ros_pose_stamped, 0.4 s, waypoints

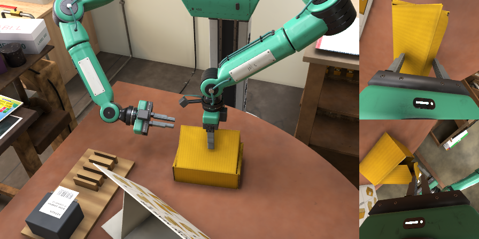R 547 -76 146, -17 97 -19, -87 -5 49, 12. L 572 77 134, 10 2 -99, -99 -9 -11, 77. Base. Camera 1429 283 1011, -70 -26 -67, -29 96 -7
right_pose: {position: {x: 0.5470, y: -0.0756, z: 0.1464}, orientation: {x: -0.440, y: 0.633, z: 0.577, w: 0.269}}
right_gripper: {position: 0.0119}
left_pose: {position: {x: 0.5715, y: 0.0766, z: 0.1342}, orientation: {x: -0.738, y: 0.672, z: -0.032, w: 0.043}}
left_gripper: {position: 0.0770}
base: {forward: 0.0000, left: 0.0000, turn_left: 0.000}

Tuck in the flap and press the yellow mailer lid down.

right_pose: {position: {x: 0.5736, y: -0.1260, z: 0.1868}, orientation: {x: -0.356, y: 0.662, z: 0.589, w: 0.298}}
left_pose: {position: {x: 0.5741, y: 0.0763, z: 0.1232}, orientation: {x: -0.734, y: 0.665, z: -0.090, w: 0.107}}
left_gripper: {position: 0.0558}
base: {forward: 0.0001, left: -0.0001, turn_left: 0.000}
